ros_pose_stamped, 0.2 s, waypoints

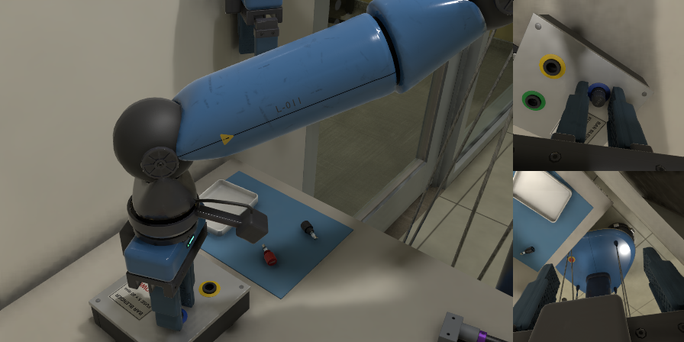R 450 -100 994, 0 0 -100, 0 -100 0, 94. L 615 212 858, 0 0 -100, 50 86 0, 24. Camera 630 657 1369, -19 -78 -59, -97 23 1
right_pose: {position: {x: 0.4500, y: -0.1000, z: 0.9938}, orientation: {x: 1.000, y: 0.000, z: 0.000, w: 0.000}}
right_gripper: {position: 0.0940}
left_pose: {position: {x: 0.6154, y: 0.2123, z: 0.8576}, orientation: {x: 0.260, y: 0.966, z: -0.001, w: 0.001}}
left_gripper: {position: 0.0238}

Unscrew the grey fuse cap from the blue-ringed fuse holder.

right_pose: {position: {x: 0.4498, y: -0.1000, z: 0.9939}, orientation: {x: 1.000, y: 0.000, z: 0.000, w: 0.000}}
left_pose: {position: {x: 0.6154, y: 0.2125, z: 0.8578}, orientation: {x: 0.260, y: 0.966, z: -0.001, w: 0.001}}
left_gripper: {position: 0.0000}
